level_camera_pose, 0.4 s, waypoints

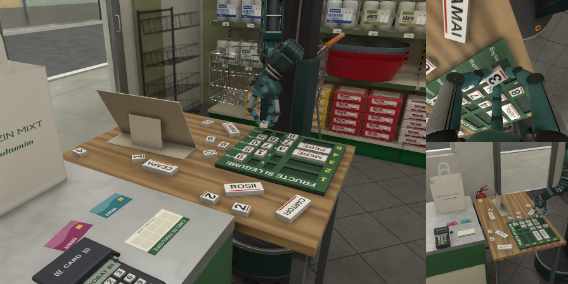R 185 434 1116, 3 100 0, 100 -3 3, 32, tips 0 -25 152, 22 13 154, -20 12 153. Base. Camera 500, 0 42 91, 100 0 0
R546608529503600500600497503032t500500500i500500500m500500500 B500500500

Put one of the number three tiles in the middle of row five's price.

R558612527500600500600500502017t500503499i498499499m505497498
